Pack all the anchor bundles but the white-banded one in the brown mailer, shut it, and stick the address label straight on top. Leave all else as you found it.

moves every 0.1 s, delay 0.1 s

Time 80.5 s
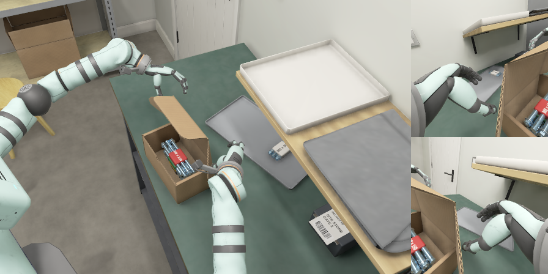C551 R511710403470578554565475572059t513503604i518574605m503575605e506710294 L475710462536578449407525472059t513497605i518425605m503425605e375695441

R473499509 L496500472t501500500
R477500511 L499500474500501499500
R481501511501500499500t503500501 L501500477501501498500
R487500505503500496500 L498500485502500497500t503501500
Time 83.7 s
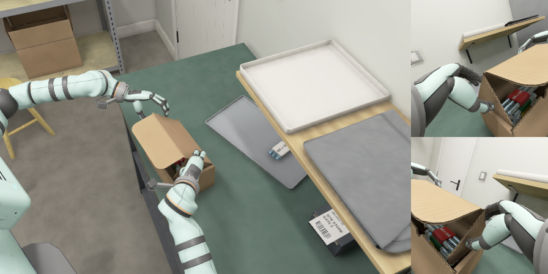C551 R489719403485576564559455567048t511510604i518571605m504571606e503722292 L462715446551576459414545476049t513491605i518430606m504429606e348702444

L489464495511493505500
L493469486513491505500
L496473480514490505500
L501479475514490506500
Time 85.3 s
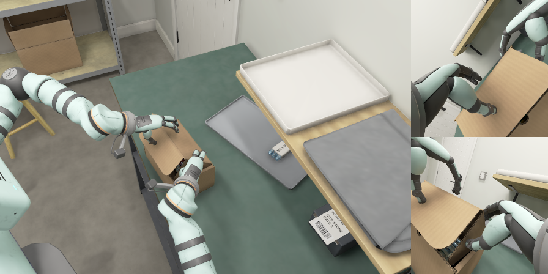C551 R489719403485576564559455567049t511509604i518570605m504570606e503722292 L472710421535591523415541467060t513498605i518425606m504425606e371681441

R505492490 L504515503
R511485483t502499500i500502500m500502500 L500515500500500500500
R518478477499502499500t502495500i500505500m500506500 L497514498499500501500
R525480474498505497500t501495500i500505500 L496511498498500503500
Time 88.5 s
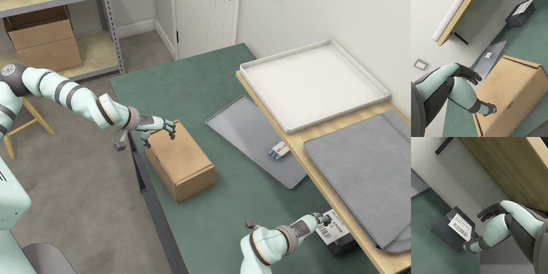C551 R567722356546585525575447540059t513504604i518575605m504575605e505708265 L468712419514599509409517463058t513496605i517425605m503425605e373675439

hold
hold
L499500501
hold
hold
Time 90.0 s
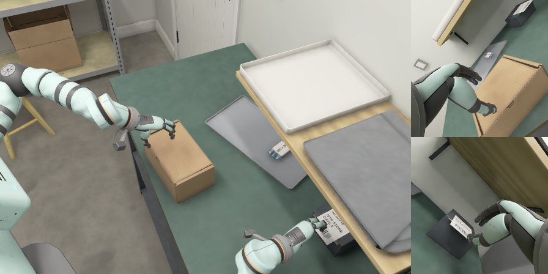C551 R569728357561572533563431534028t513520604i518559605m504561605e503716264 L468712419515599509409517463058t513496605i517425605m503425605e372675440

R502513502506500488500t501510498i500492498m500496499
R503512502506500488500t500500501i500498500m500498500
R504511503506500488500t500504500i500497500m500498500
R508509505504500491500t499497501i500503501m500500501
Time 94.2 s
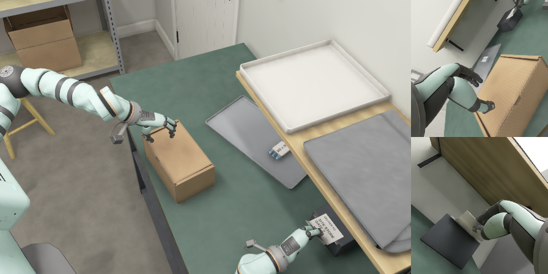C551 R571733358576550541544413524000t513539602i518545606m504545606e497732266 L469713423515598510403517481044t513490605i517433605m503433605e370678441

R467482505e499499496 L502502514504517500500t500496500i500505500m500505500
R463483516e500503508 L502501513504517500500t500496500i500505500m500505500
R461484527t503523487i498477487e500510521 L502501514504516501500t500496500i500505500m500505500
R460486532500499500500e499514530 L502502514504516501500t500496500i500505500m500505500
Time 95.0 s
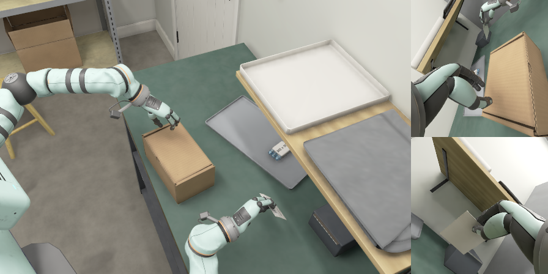C551 R539721374576550541544414524000t513538602i518544605m505544606e495739277 L472715436519597513406514532023t513481605i517445605m503445605e370686442

R461486533t503522488e490508543 L503501513504516501500t499495500i500505500m500505500
R461487533e488506544 L502501513504515500500t500495500i500505500m500505500
R461487532e486504544 L502501511504514500500t500495500i500506500m500505500
R460487532501499499500e484502543 L501500508503511500500t500495500i500506500m500505500
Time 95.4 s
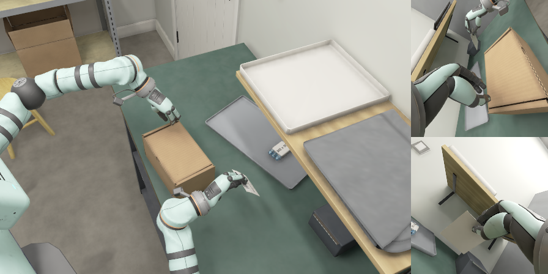C551 R522715388576550541544414524000t513538602i518544605m505544606e490743297 L473716443521597513417510555011t513475605i517451606m503451605e375690441

R461487532e482499542 L501499504502507500500t500495500i500506500m500506500
R460488532e481497541 L500499502501504500500t500495500
R459490531501499499500e480495538 Lt500494500
R459492529501498498500e479495533 Lt500494500
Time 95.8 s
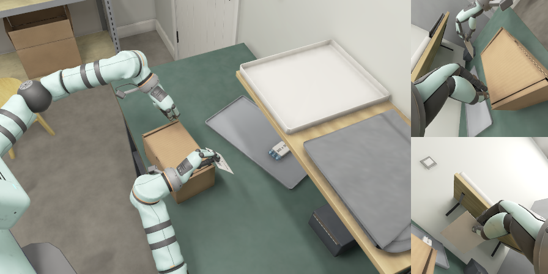C551 R503710403576549542543413524000t513538602i518544605m505544606e481743316 L474717446522597513424509565000t513469605i517457606m503457606e379691440

R458495528501497497500e478495530 Lt500496498i500502499m500501499
R459498527502497497500e479495526 Lt501494498i500503499m500501499
R463499523502497497500e481495521 Lt500497499i500502500
R471499517502498497500e485495515 Lt501495498i500502499
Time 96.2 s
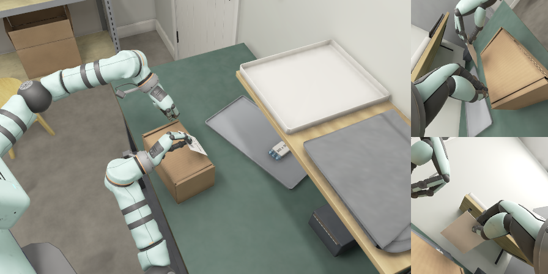C551 R487709415577546545540411523000t513538602i518544605m505544606e470741329 L473717446522597513424509565000t512467605i517459605m503459605e379691440

R482499510
R491499504500499500500t503521489i498476486m500486491
R497499500500499500500
hold
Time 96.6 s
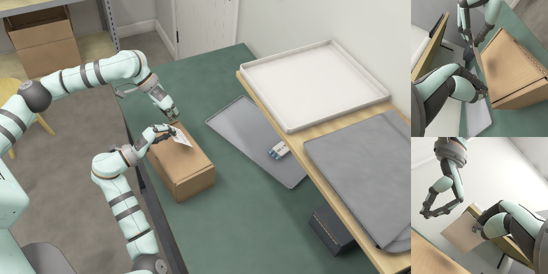C551 R475708422577543547536410522000t513538602i518544605m504544605e465740334 L473717446522597513424509565000t512466604i518458605m503459605e379691440

hold
hold
hold
hold
R501499498 L500498497
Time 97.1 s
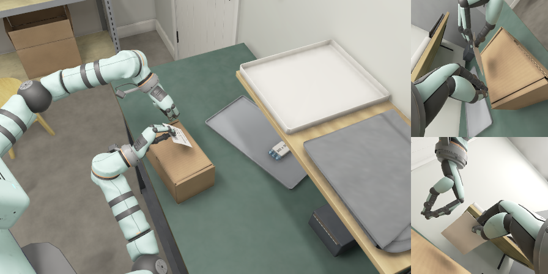C551 R475709422577542548536409522000t513538603i517544605m503544605e465740334 L473717446522597513424509565000t512466604i518458605m503459605e379691440

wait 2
R500498498
hold
R500499498
R501505499
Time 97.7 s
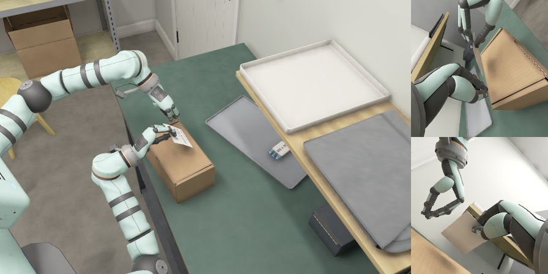C551 R476709422577542548536409522000t513538603i517544605m503544605e465740334 L474717446522597513424509565000t512466604i518458605m503459605e379691440

R503512500 L500498497i500502499
R504517501 L504499491
R503519500t502521489 L508500484
R499518497 L512501479
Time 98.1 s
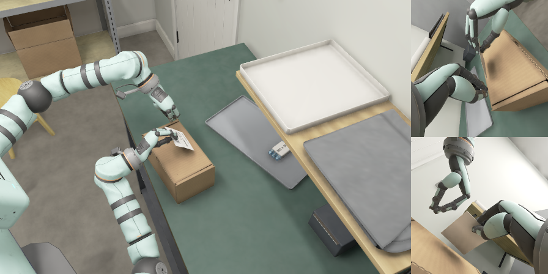C551 R476713422577542548536409522000t513538603i517544605m503544605e465742332 L474717445522597513424509565000t512466604i518458605m503459605e379691440

R495514495 L514502475
R494512495 L515502473
R494510495e499504497 L514503474i499503499
R495508496 L512507478
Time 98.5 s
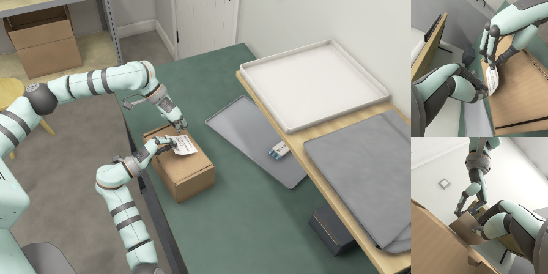C551 R475722421577542548536409522000t513538603i517544605m503544605e463745330 L481719435522597513424508565000t512466604i518458605m503459605e384691438

R497506497 L509510484
R498503498 L505512491
L501512496
L499509498
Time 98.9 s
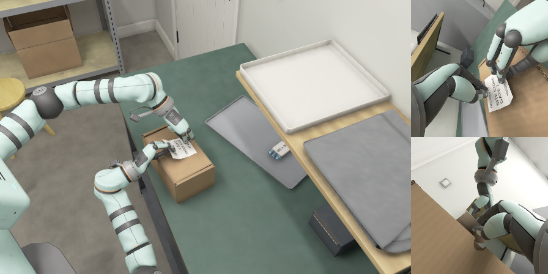C551 R474725420577542548536409522000t513538603i517544605m503544605e463747328 L485724428522597513424508565000t512466604i517458605m503459605e388694436

L499506498
L499503499i500503499
Lt502486495i499510496m500504498
R500499499 Lt504475488i498517492m501508496
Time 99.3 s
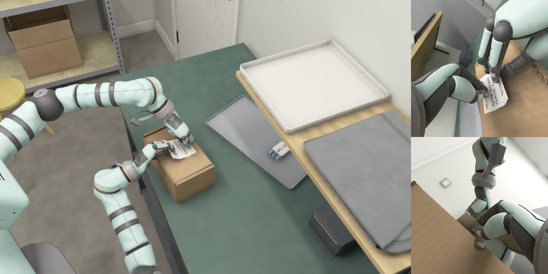C551 R474725420577542548536409522000t513538603i517544605m503544605e463747328 L485726427523597513424509565000t512466604i517458605m503459605e387695436

Rt502521490m501486491 Lt505469482i498521488m501510494
Lt505471483i498521488
L499502500501500501500t505473484
L499502500
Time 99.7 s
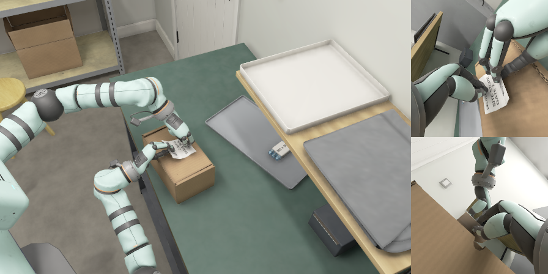C551 R474725420577542548536409522000t512537603i517544605m504544605e463747328 L485726427523597513424509565000t511460602i518460605m504460604e388696436

R500499500
hold
Lt505480489i498515492m500507496
Lt503488494i499509496m500504498
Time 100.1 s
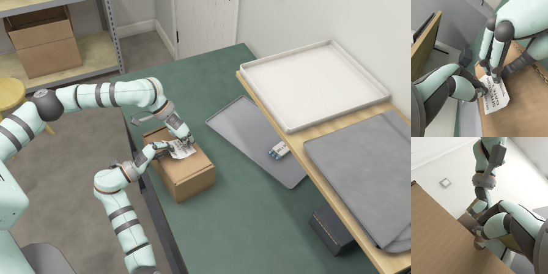C551 R474725420577542548536409522000t512537603i517543605m505544605e463747329 L485726427522597514424508565000t511460602i518461604m504460604e388695436

Lt502496498i500503499m500501500
L499502501t501503500i502498501m501498501
L500503500
L499504499i502499500
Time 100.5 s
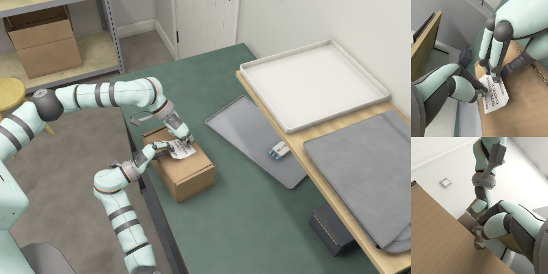C551 R474725420577542548536409522000t512537603i517543605m505544605e463747329 L485726428522597514424508565000t510463603i518460605m503459605e388695436

hold
L499504500t500500499
hold
Li501497501
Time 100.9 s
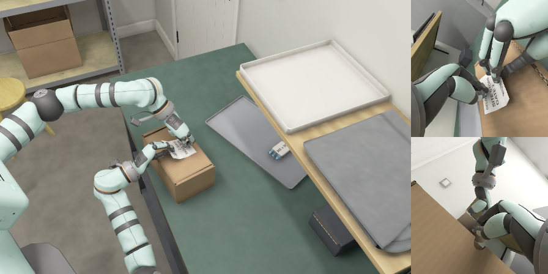C551 R474725420577542548536409522000t512537603i517543605m505544605e463747329 L485726427522597513424508565000t510465603i519462604m503458605e388695436

R500498500t501512495i499486493m499492495
Rt500501500i500499500m500499500 Lm500501500
R500497500t500499500i500501500m500501500
R501496500t500498500i499501500m501501500
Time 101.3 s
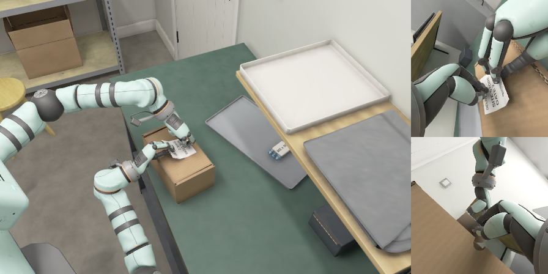C551 R474725420577542548536409522000t512537603i518544605m503544605e463747329 L485726427522597513424508565000t510465602i519462604m503458605e388695436

R501495500t500497500i499501499m501502499
R500495500t500497500i500502499m501502499
R500495499t500490501i500509500m500508500 Lm500501499
R500495499t501482500i500514500m500513500
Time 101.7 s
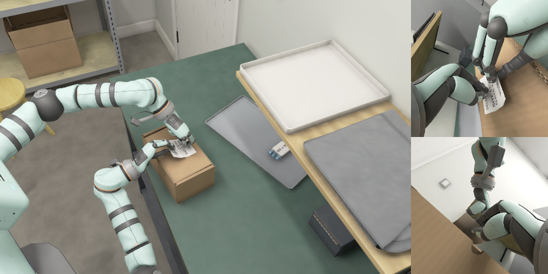C551 R474723420577542548536409522000t512534603i517546605m505547605e463746329 L485726427522597513424508565000t510465602i519462604m503458606e388695436

R500495499t501478500i500514500m499514500
R499495499t501480499
Rt501486499m499505500 Lm501501500
Rt500492499
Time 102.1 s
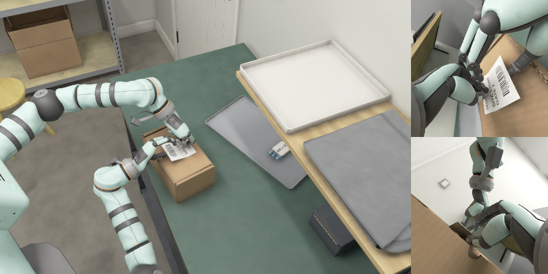C551 R474722420577542548536409522035t513513604i517561605m504561605e463746329 L485726427522597513424508565000t510465602i519462604m503459605e388695436

R498498499
Rt500496500
Rt500497500
Rt500499500
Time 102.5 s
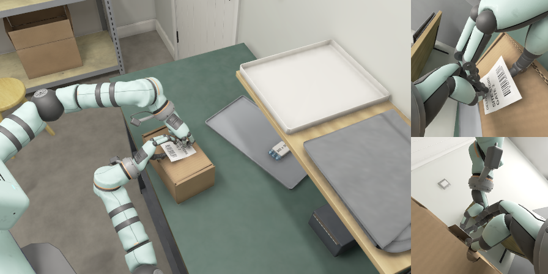C551 R474721420577542548536409522040t513510603i517562605m504563605e463746330 L485726427522597513424508565000t510465602i519461604m503459606e388695436

Rt500500501
Rt500501501 Lt501498500
Rt500502501
hold
Rt500503500
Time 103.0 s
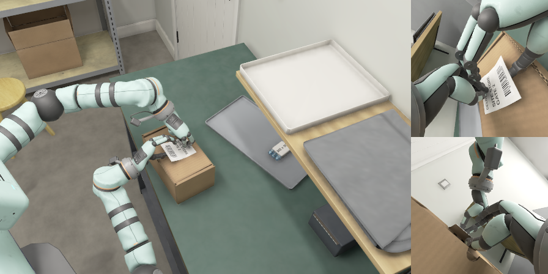C551 R474721420577542548536409522039t513511604i517562605m504563605e463746330 L485726427522597513424508565000t510465602i519461604m503458606e388695436

Rt500503500
R498497498t500503500
R494494496t500503500
R487493492
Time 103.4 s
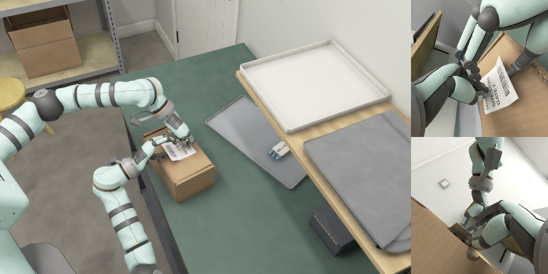C551 R474721420577542548536409522037t513513605i517562605m504563605e463746330 L485726427522597513424508565000t510465603i519461604m503458606e388695436

R480492486t500504500
R482487478t499505499e499506494
R494484472
R505483470t500501499 L500500500
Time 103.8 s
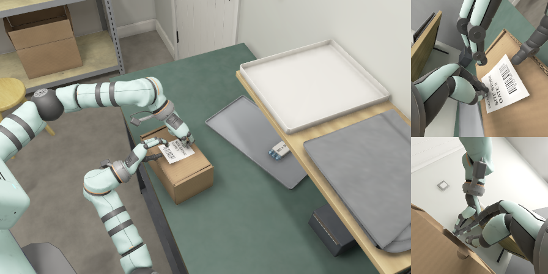C551 R468718415577542548536409522034t513516605i517562605m504563605e462748328 L485726427522597513424508565000t510465603i519461604m503458606e387695436

R511482468t500499500 L500494500
R512482470 L497492509
R509483473e512500488 L491493519i500499500
R505487480 L491500517
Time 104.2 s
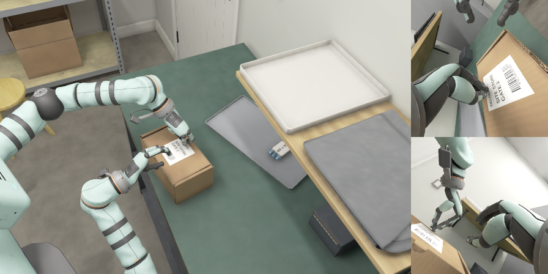C551 R472711402577543548536410523034t513516604i517562605m504563605e466751322 L485725429522597514424508565000t511465603i519460605m503458606e387695436

R503492488 L495507507
R502496493 L499507500
hold
L500497499
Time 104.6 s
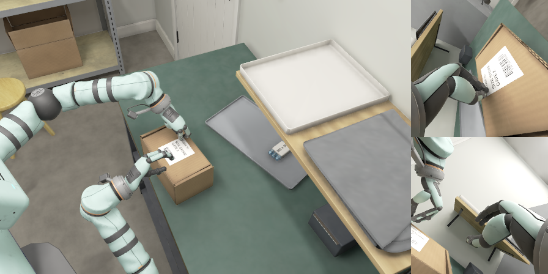C551 R474708396577543548536410523034t512516604i517562605m504563605e469751319 L482726434522597514424508565000t510465603i519461604m503458606e385696437

L500492499e502493499
L504490491
L510492480
R500498498 L515497473
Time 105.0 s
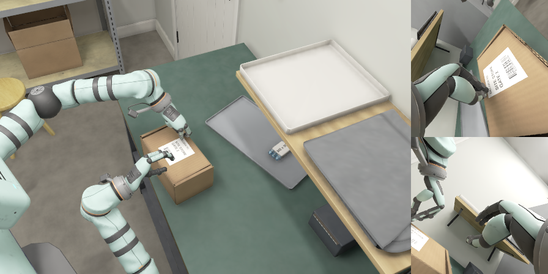C551 R474708396577543548536410522034t512516604i517562605m504563605e469751319 L483724433522597514424508565000t510465603i519461604m503458606e386694437

L515500472
L510504481
L503509492
L500507498
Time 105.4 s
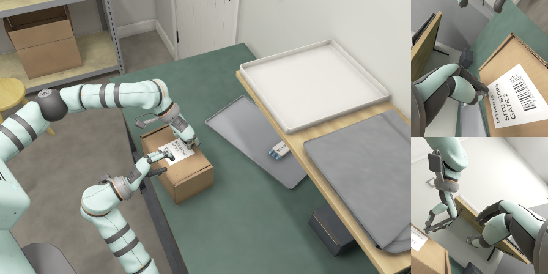C551 R474708395577542548536409522034t512516604i517562605m504563605e469751319 L490725423521597514424507565000t510465603i519461604m503458606e392693434

L499502499
L499498499
L499492499
L487491503
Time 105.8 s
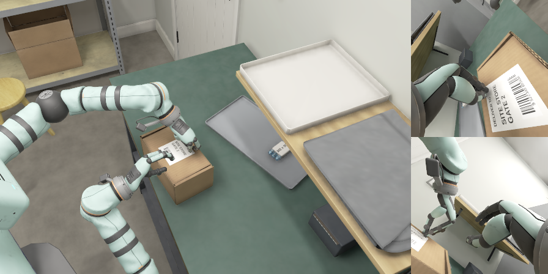C551 R474707396577542548536409522034t512516604i517562605m504563605e469751319 L490726422522597514424508565000t510465603i519461604m503458606e392694434

L470495507
L473502507
L487508503
L498508500
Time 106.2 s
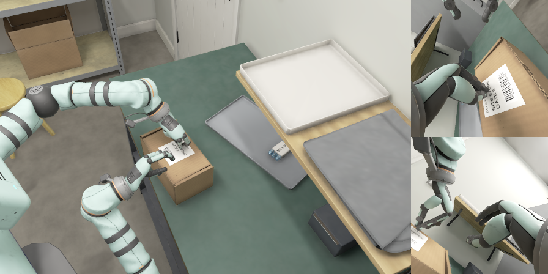C551 R474707396577542548536409522034t512516604i517562605m504563605e469751319 L481725425522597514424508565000t510465603i519461604m503458606e384694438

hold
L501498499
L500492500
L488491503
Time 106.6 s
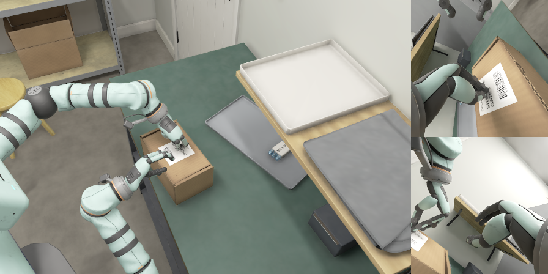C551 R474708395577542548536409522034t512516604i517562605m504563605e469751319 L481726425522597514424508565000t510465603i519461604m503458606e383695438

L471495506
L473502506e475500509
L487508502
L498507499
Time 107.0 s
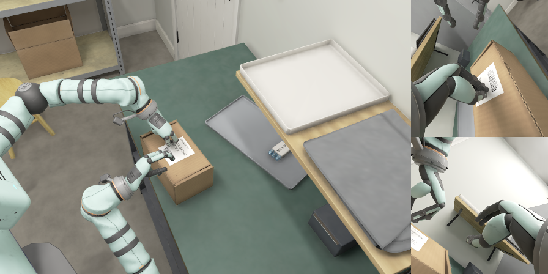C551 R474707396577542548536409522034t512516604i517562605m504563605e469751319 L472725427522597514424508565000t510465603i519461605m503458606e375694441

L501503499
L501498500
L500492500
L505490491
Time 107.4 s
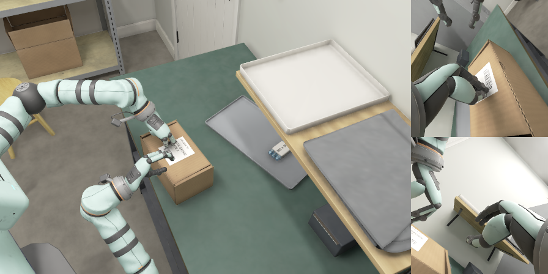C551 R474708395577542548536409522034t512516604i517562605m504563605e469751319 L472727427522597514424508565000t510465603i519461604m503458606e374694441

L511492479
L514496473
L515500472
L511505481
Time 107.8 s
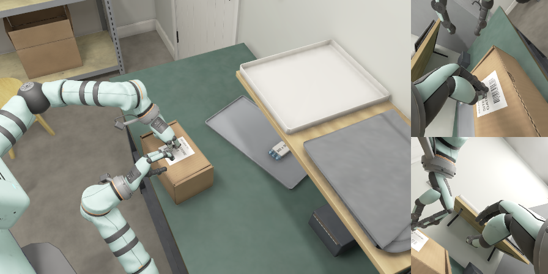C551 R474708396577542548536409522034t512516604i517562605m504563605e469751319 L476724421522597514424508565000t510465603i519460605m503458606e379692440

L504509492
L499507498
hold
L499498500
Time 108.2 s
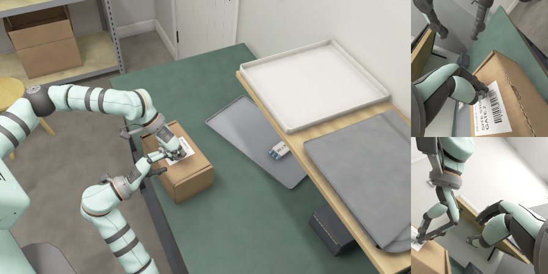C551 R474707396577542548536409522034t512516604i517562605m504563605e469751319 L479727416522597514424508565000t510465603i519461605m503458606e382694439

L499492500
L499491500
L499494499
hold
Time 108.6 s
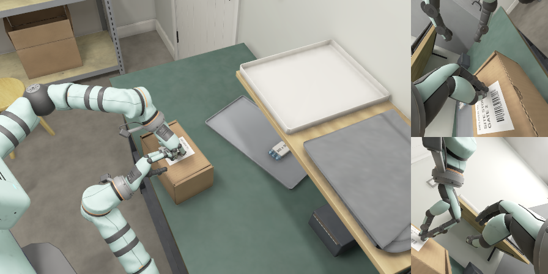C551 R474708396577543548536410522034t512516604i517562605m504563605e469751319 L479725416522597514424508565000t511465603i519460605m503458606e382693439

hold
L492499496500499500500
L486501494
L490505495i499500500
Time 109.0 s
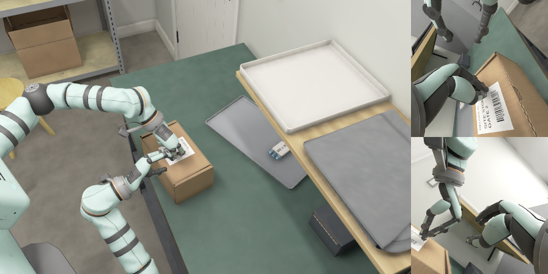C551 R474708396577543548536409522034t512516604i517562605m504563605e469751319 L478725415522597514424508564000t511465603i519460605m503458606e381692439

L496508497t500498500
L500506498
L500501499
L500496500i501499500
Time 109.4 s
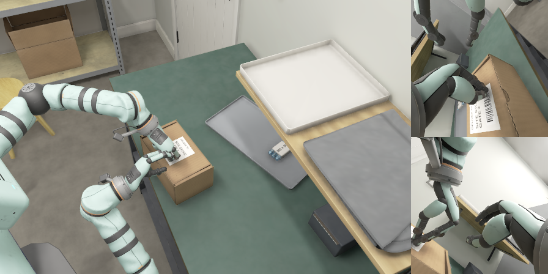C551 R474707396577542548536409522034t512516604i517562605m504563605e469751319 L475727414522597514424508564000t510465603i518461605m503458606e379693440

L499491501
L494490509
L488494517
L485498522
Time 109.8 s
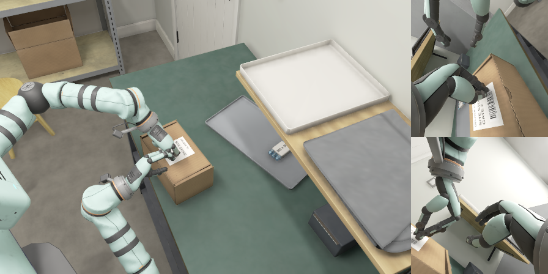C551 R474708396577543548536410522034t512516604i517562605m504563605e469751319 L474725416522597514424508564000t510465603i519461604m503458606e377692440

L486501521
L492506512
L497509503e497503501
L500506499
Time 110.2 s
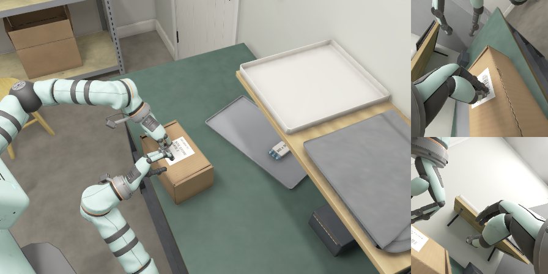C551 R474708396577542548536409522034t512516604i517562605m504563605e469751319 L469725424522597514424508564000t510465603i519461604m503458606e371694442

L500501498
L500496499
L500490499
hold
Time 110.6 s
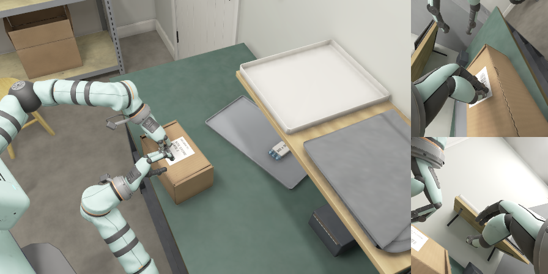C551 R474708396577543548536409522034t512516604i517562605m504563605e469751319 L469727425522597514424508564000t510465603i519461604m503458606e371693442

L499495498
hold
L500498498
hold
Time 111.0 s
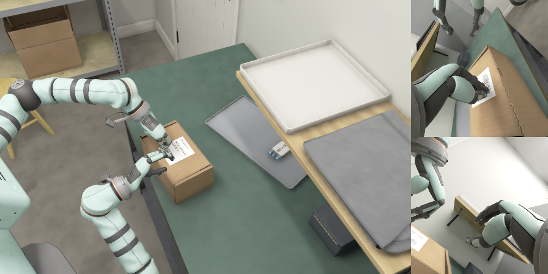C551 R474708396577542548536409522034t512516604i517562605m504563605e469751319 L469725425522597514424508564000t510465603i519461604m503458606e371692442

hold
L499489499t500500499i500497501m500499499
L498478501t500510501i502488503m499491501
L492473511t500520501i501477503m500483501
L485471521t501522501i502475501m500479500
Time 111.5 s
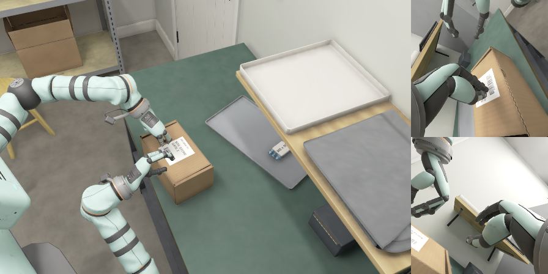C551 R474708396577542548536409522034t512516604i517562605m504563605e469751319 L468720425522597514424508564000t510467603i519459605m503456606e371690442

L481475525t501515500i499481499m500486499
L482481525m500491499
L487487518t501502500
L493492509
